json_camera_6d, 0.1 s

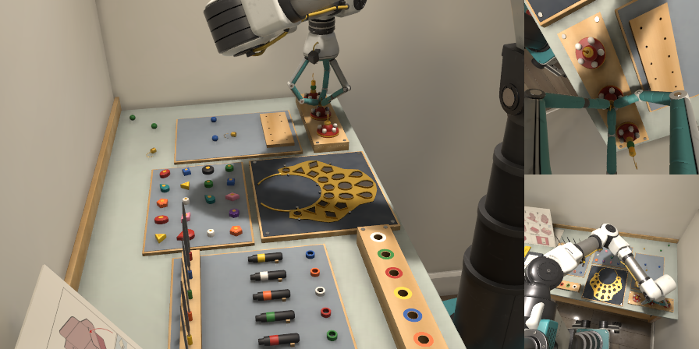R 142 -154 1428, 4 85 53, -68 -37 64, 8, tips 0 -10 167, 9 6 167, -9 5 167. Base. Camera 658, -4 -85 -53
{"arm": {"position": [0.142, -0.154, 1.428], "rotation": [-0.733, 0.382, -0.562, -0.679, -0.365, 0.637], "gripper": 0.008, "thumb": [0.000, -0.010, 0.167], "index": [0.009, 0.006, 0.167], "middle": [-0.009, 0.005, 0.167]}, "base": [0.000, 0.000, 0.000]}

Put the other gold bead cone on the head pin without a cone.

{"arm": {"position": [0.142, -0.148, 1.431], "rotation": [-0.733, 0.384, -0.561, -0.679, -0.370, 0.634], "gripper": 0.000, "thumb": [0.000, -0.001, 0.161], "index": [-0.005, -0.002, 0.157], "middle": [0.004, -0.003, 0.158]}, "base": [0.000, 0.000, 0.000]}
